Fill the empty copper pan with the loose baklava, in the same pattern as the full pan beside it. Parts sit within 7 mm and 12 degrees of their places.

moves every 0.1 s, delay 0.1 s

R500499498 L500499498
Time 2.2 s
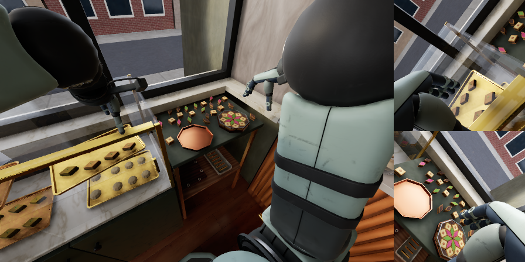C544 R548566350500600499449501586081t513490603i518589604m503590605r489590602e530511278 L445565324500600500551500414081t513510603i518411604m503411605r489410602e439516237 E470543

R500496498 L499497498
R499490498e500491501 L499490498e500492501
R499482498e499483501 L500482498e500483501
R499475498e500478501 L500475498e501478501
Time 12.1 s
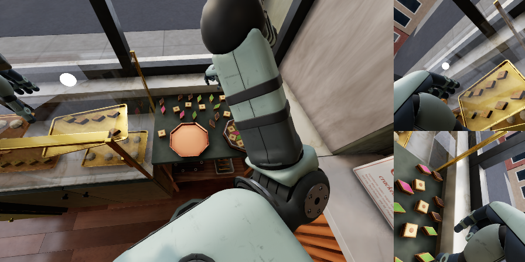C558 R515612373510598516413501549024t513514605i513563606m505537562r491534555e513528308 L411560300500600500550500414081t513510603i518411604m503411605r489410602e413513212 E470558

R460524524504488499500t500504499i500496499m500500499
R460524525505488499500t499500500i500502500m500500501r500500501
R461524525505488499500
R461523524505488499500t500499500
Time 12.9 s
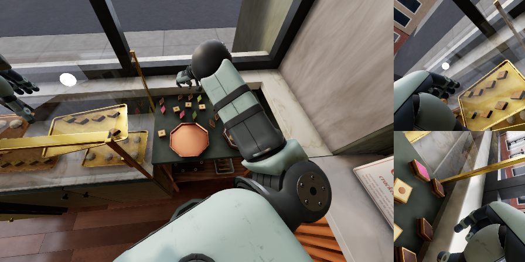C558 R482633394506595531402501517021t513516604i513563605m505537563r491534556e509553321 L411560300500600500550500414081t513510603i518411604m503411605r489410602e413513211 E470558

R488515508504490500500
R494510503503493500500
R498505500502496500500 L501499498
hold
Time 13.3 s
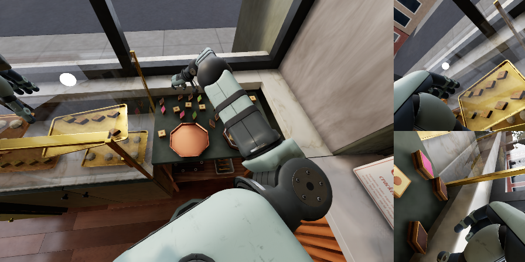C558 R475640398501593537400500503021t513516604i513563605m505537563r491534556e512564326 L411560300500600500550500414081t513510603i518411604m503411605r489410602e413513211 E470558

hold
hold
R501500499
hold
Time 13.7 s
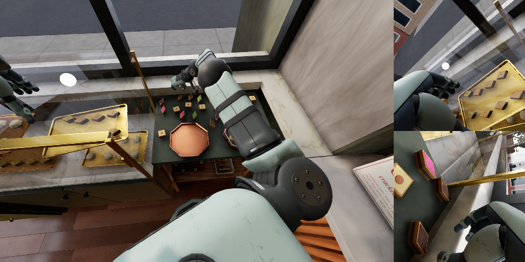C558 R475641398501593537400500501021t513516604i513563605m505537563r491534556e512565326 L411560300500600500550500414081t513510603i518411604m503411605r489410602e413513211 E470558

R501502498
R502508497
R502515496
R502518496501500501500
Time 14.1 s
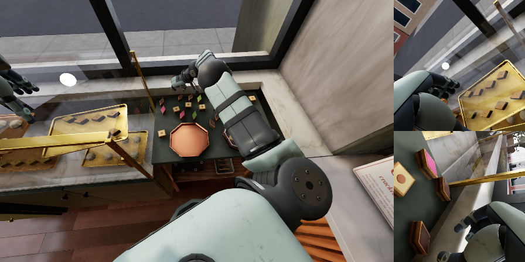C558 R475643398501593537400500501021t513516604i513563605m505537563r491534556e512566326 L411560300500600500550500414081t513510603i518411604m503411605r489410602e413513211 E470558

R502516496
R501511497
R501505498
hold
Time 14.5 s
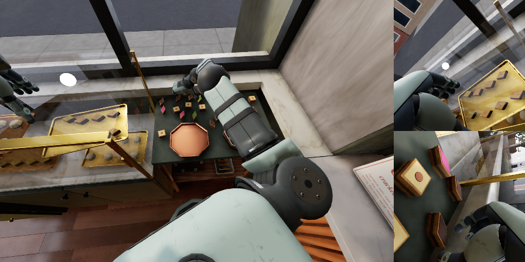C558 R476649397500593538400499501021t513516604i513563605m505537563r491534556e512569327 L411560300500600500550500414081t513510603i518411604m503411605r489410602e413513211 E470558

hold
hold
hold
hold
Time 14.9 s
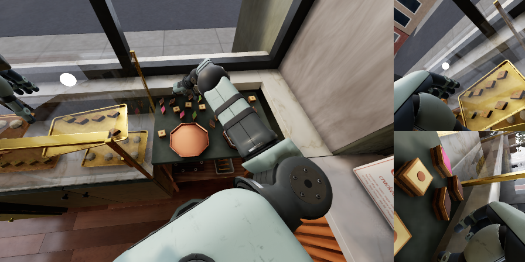C558 R476650397500593538400499501021t513516604i513563605m505537563r491534556e512570327 L411560300500600500550500414081t513510603i518411604m503411605r489410602e413513211 E470558

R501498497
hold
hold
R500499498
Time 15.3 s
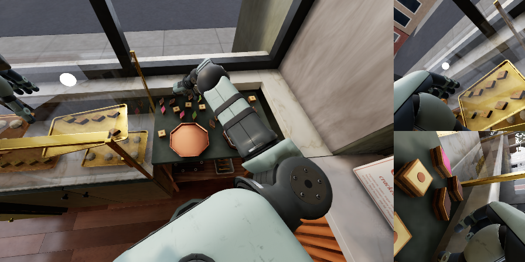C558 R476649397500593538400499501021t513516604i513563605m505537563r491534556e512569326 L411560300500600500550500414081t513510603i518411604m503411605r489410602e413513211 E470558

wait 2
R499495498499501500500
R498490496498504500500
R496488495496509500500
R493489494494513501500
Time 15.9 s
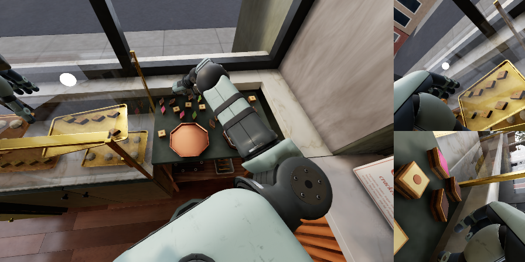C558 R475648396501593536400500504021t513516604i513563605m505537563r491534556e511567326 L411560300500600500550500414081t513510603i518411604m503411605r489410602e413513211 E470558

R492491493493516502500
R491492493493517502500
R491495493493518502500
R491497493492518503500e488497491
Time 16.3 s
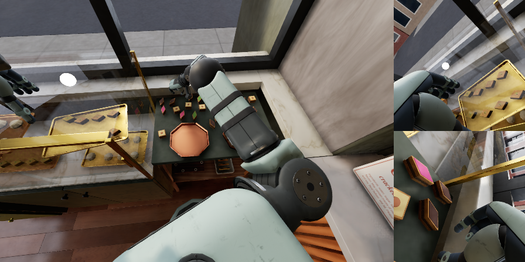C558 R472644394506596527403499525021t513516604i513563605m505537563r491534556e506561322 L411560300500600500550500414081t513510603i518411604m503411605r489410602e413513211 E470558

R492500493492518504500e490499493
R492501493493518504500
R492503493494518504500
R492505493494518504500
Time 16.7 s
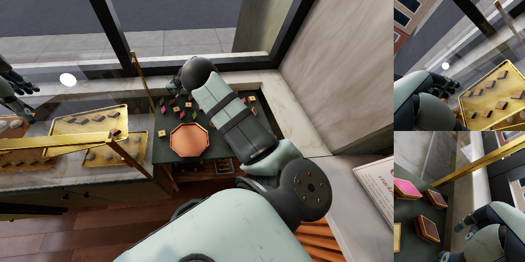C558 R468645391508599514414500550021t513516604i513563605m505537563r491534556e502559319 L411560300500600500550500414081t513510603i518411604m503411605r489410602e413513211 E470558

R494507494494518505500
R496507496494517506500
R498506497495514505500
R499504498497511504500
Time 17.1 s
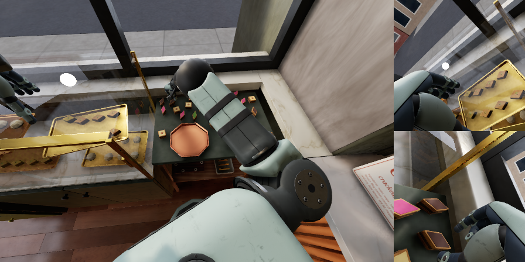C558 R465648389503600503429500571021t513516604i513563605m505537563r491534556e500559317 L411560300501600500550500414081t513510603i518411604m503411605r489410602e413513212 E470558

R500502498498507502500
hold
hold
R500508500501501500500
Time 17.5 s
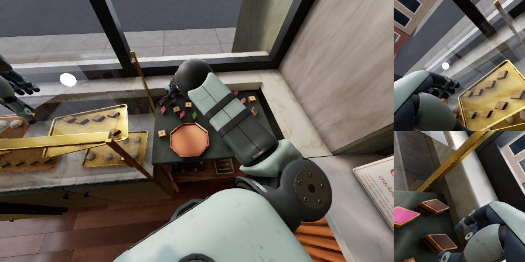C558 R465649388500600499438501578021t513516604i513563605m505537563r491534556e499559317 L411560300500600500550500414081t513510603i518411604m503411605r489410602e413513211 E470558

R499516500t500501500i500499500
R499515499t500505500i500496500
R501507500
R501502499i500496500
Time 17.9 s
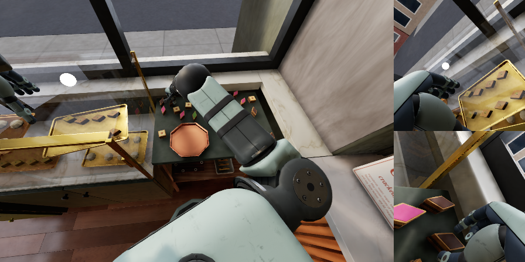C558 R464654389500600500439500579019t513517604i513562605m505537563r491534556e499563317 L411560300500600500550500414081t513510603i518411604m503411605r489410602e413513211 E470558

Rt500503500i500496500
Rt500503500i500496500
Rt500503500i500496500
Rt500503500i500496500
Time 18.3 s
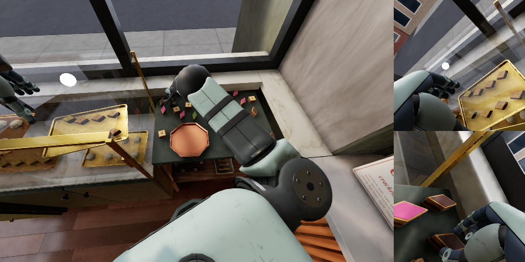C558 R464655389500600500439500579013t513522604i513557605m505537563r491534556e499563318 L411560300500600500550500414081t513510603i518411604m503411605r489410602e413513211 E470558

Rt500501500i500499500r500500499
R501495499t500503499i500497499m500500498r500500498
R501490499m500500497r500500497
R501483497500498500500t500505499i500495499
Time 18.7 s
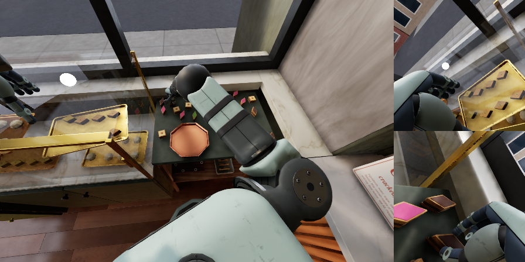C558 R464654388500600500439500579011t513522604i513556605m505537562r491534555e499563317 L411560300500600500550500414081t513510603i518411604m503411605r489410602e413513211 E470558

R502479495500495500500m500500497r500500498
R504479489500490500500r500500498
R505482484500486500500m500500498r500501498
R506487477500483500500
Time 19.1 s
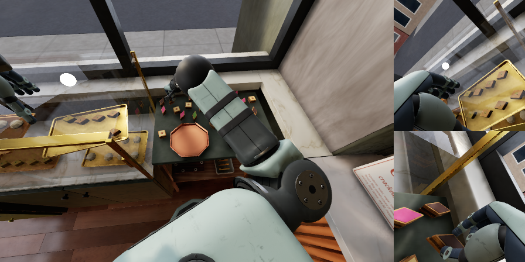C558 R465646386500600500431500572010t513523604i513555605m505537559r491534552e500557316 L411560300500600500550500414081t513510603i518411604m503411605r489410602e413513211 E470558

R507492471500481500500
R508496467500480500500
R509498466500481500500
R509499465500481500500
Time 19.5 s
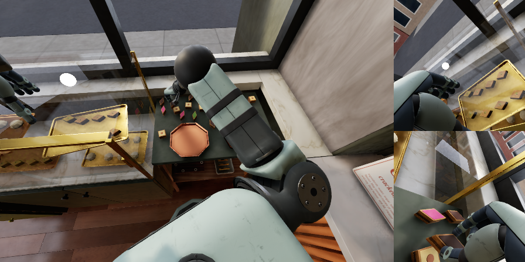C558 R468643374500600501414499551010t513523604i513555605m505537558r491535551e500550314 L411560300500600500550500414081t513510603i518411604m503411605r489410602e413513211 E470558

R509500464500481499500
R509500465499481499500
R509501465499481500500e505495501
R509500465500481500500e506493501
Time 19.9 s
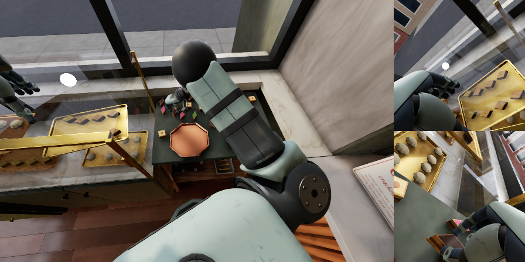C558 R471643359500600500403500526010t513523604i513555605m505537558r491535551e499547312 L411560300500600500550500414081t513510603i518411604m503411605r489410602e413513212 E470558

R509500465500481500500
R510500465500480499500
R510500465500481499500e505493500
R509500465500481499500e511489502
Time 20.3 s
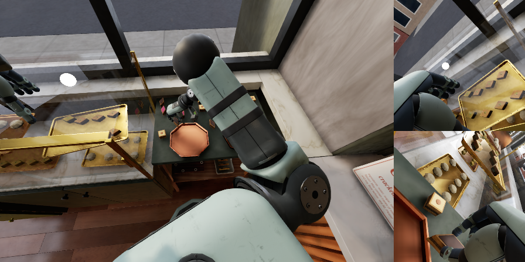C558 R475643345500600501400500498010t513523604i513555605m505537558r491535551e500544311 L411560300500600500550500414081t513510603i518411604m503411605r489410602e413513212 E470558

R509500464499481500500e509491501
R509500465499481500500e504494498
R509500465500481499500e504493498
R509500465500481499500e504492497
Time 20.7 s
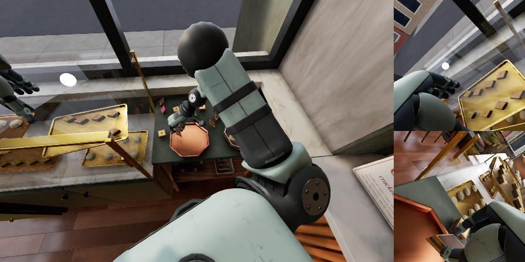C558 R478643331500600500404500471010t513523604i513555605m505537558r491535551e503540310 L411560300500600500550500414081t513510603i518411604m503411605r489410602e413513212 E470558

R509499466500481500500e504493498
R509501466500481500500e499496496
R508503468500481500500e498497497
R507505473500481499500e500500500
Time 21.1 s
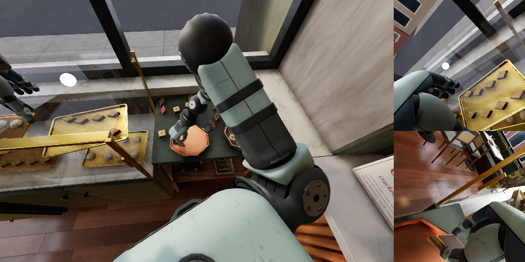C558 R482643317499600501416500446010t513523604i513555605m505537558r491535551e504536309 L411560300500600500550500414081t513510603i518411604m503411605r489410602e413513212 E470558

R505506479499481499500
R504506486499485500500
R503505491500489500500e499504502
hold
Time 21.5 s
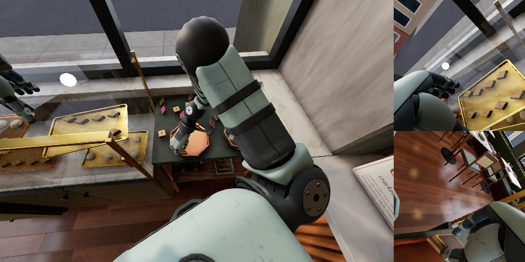C558 R484646309500600500431499427010t513523604i513555605m505537558r491535551e503537308 L411560300501600500550500414081t513510603i518411604m503411605r489410602e413513212 E470558

R501500498500498500500
R501499499
Rt499504499i501496499
hold
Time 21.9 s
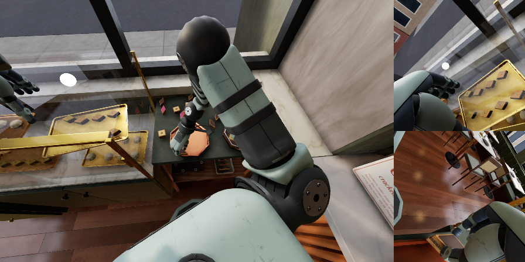C558 R484646308500600500434500425010t513523604i513555605m505537558r491535551e503537309 L411560300500600500550500414081t513510603i518411604m503411605r489410602e413513212 E470558

hold
R501500500
hold
R501500500
hold
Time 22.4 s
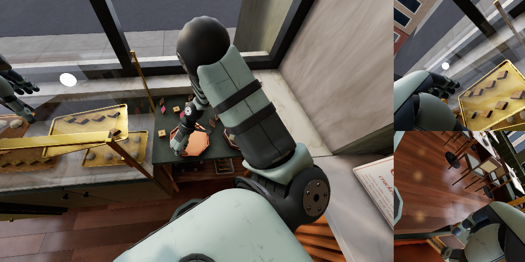C558 R484646309500600500434500425010t512523604i513555605m505537558r491535551e503537309 L411560300500600500550500414081t513510603i518411604m503411605r489410602e413513212 E470558

hold
R504499503500504502500
R507498506500506503500
R506499504500505503500
R503502501
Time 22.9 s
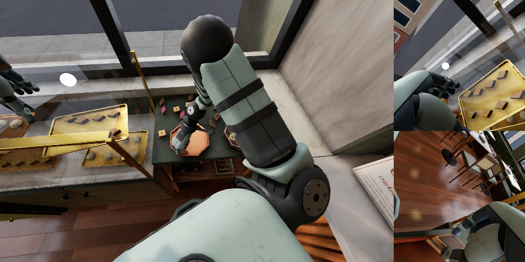C558 R485646310498600500431498428010t512523604i513555605m505537558r491535551e506537310 L411560300501600500550500414081t513510603i518411604m503411605r489410602e414513212 E470558

R501505500
R501508501
R501510500
R501511500t501504499
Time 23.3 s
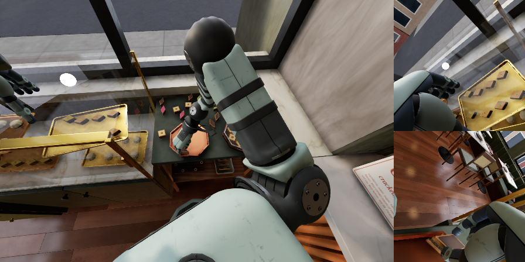C558 R485648311496600500429497429010t512523604i513555605m505537558r491535551e506539312 L411560300500600500550500414081t513510603i518411604m503411605r489410602e413513212 E470558

R500509498
R500506497
R500504496
R500502497t501503500i500497500
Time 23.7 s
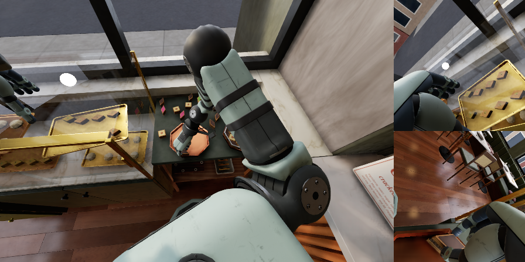C558 R485652310496600500429497429010t512523604i513555605m505537558r491535551e505542314 L411560300500600500550500414081t513510603i518411604m503411605r489410602e413513212 E470558

Rt500501500i500499500
Rt500499500i500501500
hold
Rt500499500i500501500
Rt500499500i500502500
Rt500497500i500503500
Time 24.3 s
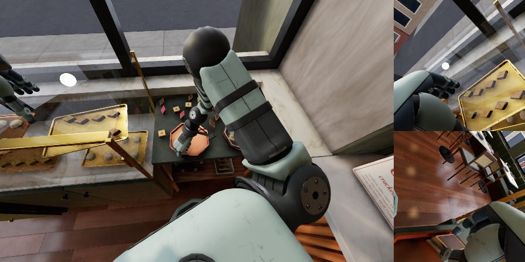C558 R485652310496600500429497429013t512521604i513557605m505537558r491535551e505543314 L411560300500600500550500414081t513510603i518411604m503411605r489410602e413513212 E470558

Rt500498500
Ri500502500m500500502r500499502
Rm500500503r500499503
Rm500500504r500499503
Rm500500502r500500503
Rm500500502
hold
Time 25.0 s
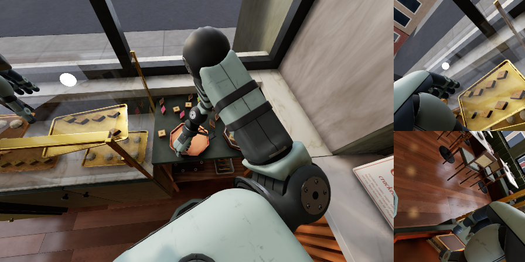C558 R485652310496600500429497429016t512519604i513560605m505537561r491534555e505543314 L411560300500600500550500414081t513510603i518411604m503411605r489410602e413513212 E470558

hold
R501494499
R502489500t501498500i500502500
R506485504499501499500t500495500i499505500
R513484511498504498500t500492500i499508500
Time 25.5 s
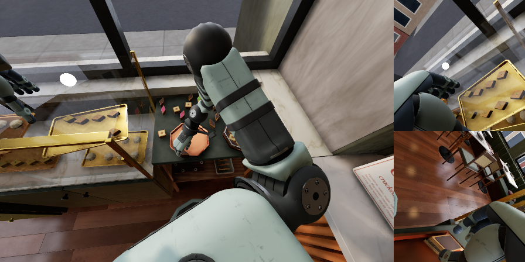C558 R485650310496600500429497429017t512518604i513560605m505536562r491534555e506541313 L411560300500600500550500414081t513510603i518411604m503411605r489410602e413513212 E470558

R522487520497508497500
R530491529496512497500i500504500
R536495535495514496500
R539497538495515496500
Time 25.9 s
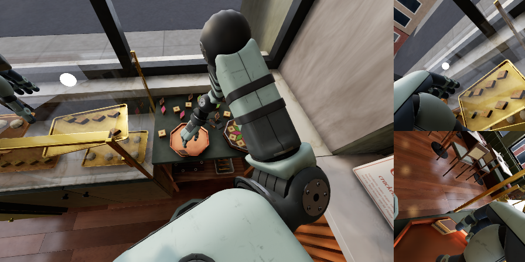C558 R495645320500600495421497439028t512512604i512568605m505537562r491534555e514537316 L411560300501600500550500414081t513510603i518411604m503411605r489410602e413513212 E470558

R540499539494515496500
R541499539494515496500
R540500539494515496500
R540500539494515497500
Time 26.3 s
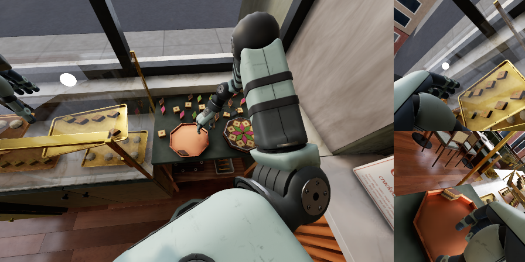C558 R511644336504599486409498458028t512511604i512568605m505537562r491534555e529541324 L411560300500600500550500414081t513510603i518411604m503411605r489410602e413513211 E470558

R540501539493515497500
R539502539493515498500
R537504537494515498500
R537506535494516498500
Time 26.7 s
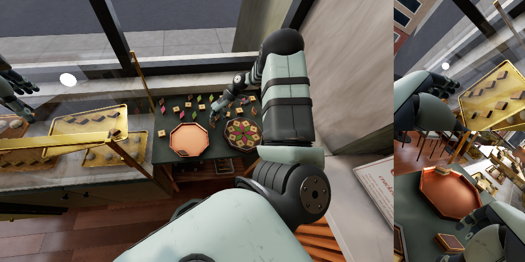C558 R527645353504597475402498478028t512511604i512568605m505537562r491534555e549549329 L411560300500600500550500414081t513510603i518411604m503411605r489410602e413513211 E470558

R531507529493516499500
R525507523493515499500
R516505516495512499500
R509503509497509500500
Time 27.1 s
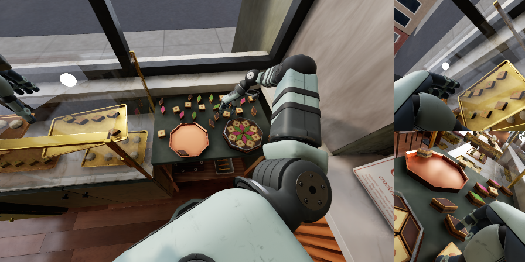C558 R539649365500594465400500500028t512511604i512568605m505537562r491534555e566564330 L411560300500600500550500414081t513510603i518411604m503411605r489410602e412513211 E470558

R504501503
R501499500500501500500
hold
R499499498500500500500
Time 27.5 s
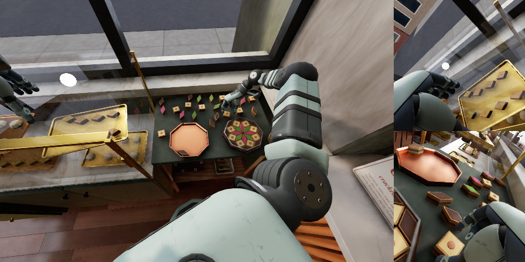C558 R541649367498593463400500506028t512511604i512568605m505537562r491534555e570569329 L411560300500600500550500414081t513510603i518411604m503411605r489410602e413513211 E470558

R499500498
R498501500
R497504502
R497508501
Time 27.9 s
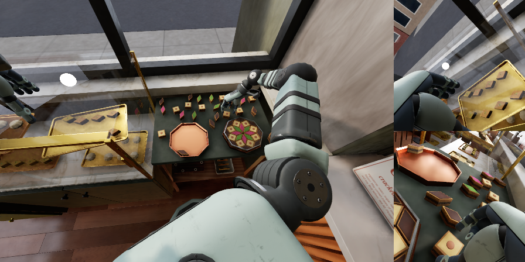C558 R541650367497593463400500506028t512511604i512568605m505537562r491534555e570569329 L411560300500600500550500414081t513510603i518411604m503411605r489410602e413513212 E470558

R498510499t500503500i500498500
R500508499t500506500i500495500
R500505498i500495500
R500502498t500505500i500495500
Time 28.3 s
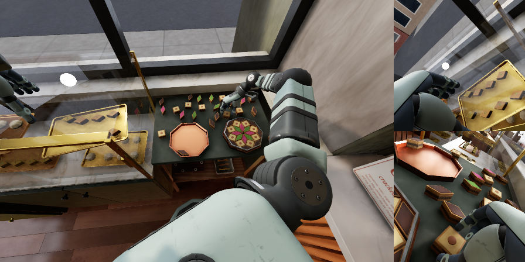C558 R540654368497593463400500506024t512515604i512565605m505537562r491534555e570573330 L411560300500600500550500414081t513510603i518411604m503411605r489410602e413513211 E470558

Rt500504500i500494500
Rt500504500i500494500
Rt500501500i500497500
Rt501503499i501496499m500500498r500500498
Rt501506499i501494499m500500497
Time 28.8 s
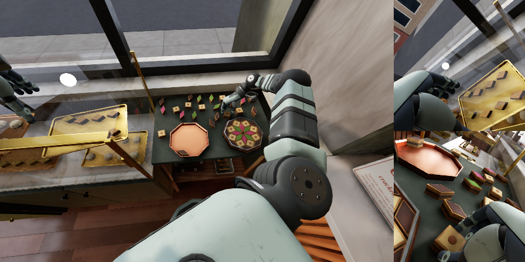C558 R540654368497593463400500506019t512517605i512561606m505537562r491534555e570574330 L411560300500600500550500414081t513510603i518411604m503411605r489410602e413513211 E470558

R499499497r500500497
R498498497m500500497
hold
Rr500500498
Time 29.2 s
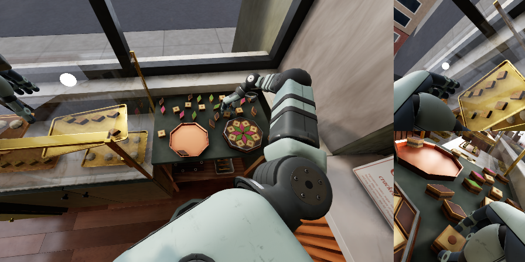C558 R540654368497593463400500506018t513518604i513561606m505537559r491534553e569574330 L411560300500600500550500414081t513510603i518411604m503411605r489410602e413513211 E470558

hold
hold
R500494498
R499489497
R497483496500501500500
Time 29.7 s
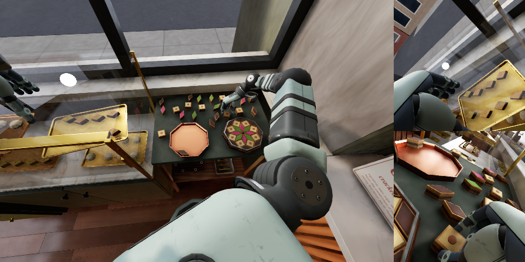C558 R540654367497593463400500506018t513518604i513561606m505537558r491534551e569573330 L411560300500600500550500414081t513510603i518411604m503411605r489410602e413513211 E470558

R494480493500502500500
R489479487500504500500
R483482480500507500500
R475487471500508500500
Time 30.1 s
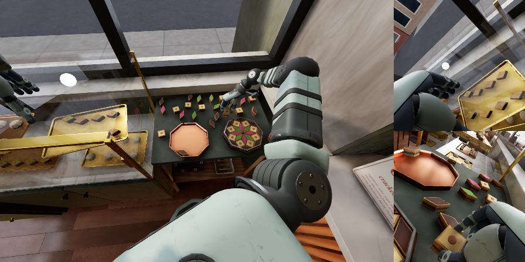C558 R538647365496593463400500509018t513518604i513561606m505537558r491534551e567563329 L411560300500600500550500414081t513510603i518411604m503411605r489410602e413513211 E470558

R469492464500508500500
R465496460500508500500
R464498459500509500500
R463499458500509500500
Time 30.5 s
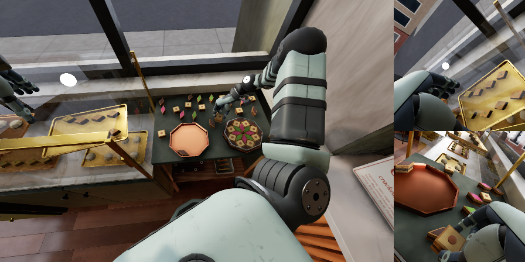C558 R526643352492593463402500521018t513518604i513561606m505537558r491534551e557546327 L411560300500600500550500414081t513510603i518411604m503411605r489410602e413513212 E470558

R463499457500508500500
R462499457500508500500
R463500458500508500500
R464501459500509500500
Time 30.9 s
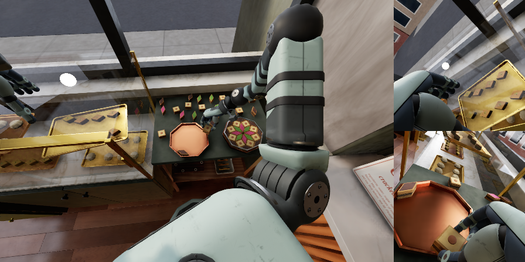C558 R510643335487593465406500534018t513518604i513561606m505537558r491534551e546537324 L411560300500600500550500414081t513510603i518411604m503411605r489410602e413513212 E470558

R466502462500509500500
R472504468500508500500
R479506475500508501500
R486506483500507501500
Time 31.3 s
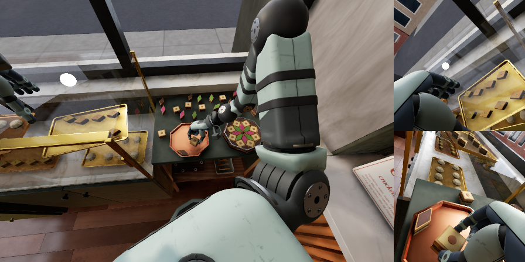C558 R496644320483593467411500546018t513518604i513561606m505537558r491534551e537535322 L411560300500600500550500414081t513510603i518411604m503411605r489410602e413513212 E470558

R491504489500505501500
hold
R499500498500501500500
hold
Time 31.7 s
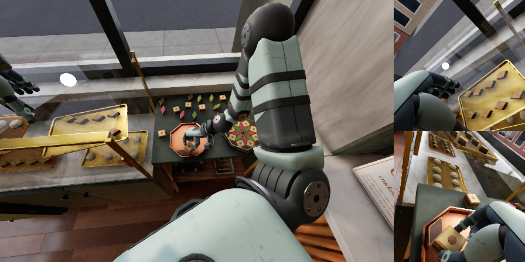C558 R492646315480593468415500552018t513518604i513561606m505537558r491534551e534537323 L411560300500600500550500414081t513510603i518411604m503411605r489410602e413513212 E470558

hold
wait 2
R501500500
hold
hold
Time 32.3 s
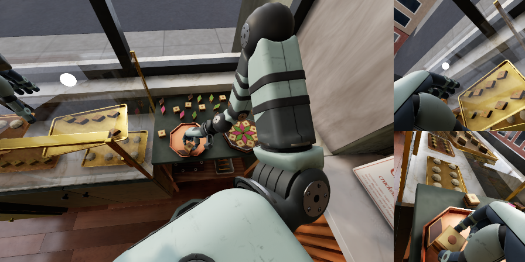C558 R492646315480593468415500553018t513518604i513561606m505537558r491534551e534537323 L411560300500600500550500414081t513510603i518411604m503411605r489410602e413513212 E470558

hold
R501501500499502501500
R502504500498504501500
R502507500499503501500
R501509499
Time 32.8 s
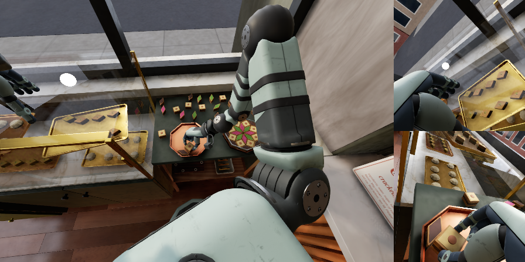C558 R492647315479592467416500555018t513518604i513561606m505537558r491534551e535538324 L411560300500600500550500414081t513510603i518411604m503411605r489410602e413513212 E470558

R501510499
R500510498
R500509497
R500507497
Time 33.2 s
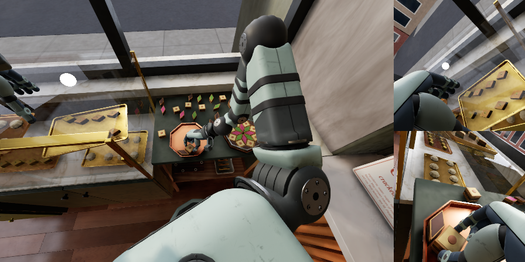C558 R492651315478592467417500556018t513518604i513561606m505537558r491534551e535543326 L411560300500600500550500414081t513510603i518411604m503411605r489410602e413513212 E470558

R500504497
Rt500504499i500496499
R500500498t500501500i500499500
Rt500499500i500501500
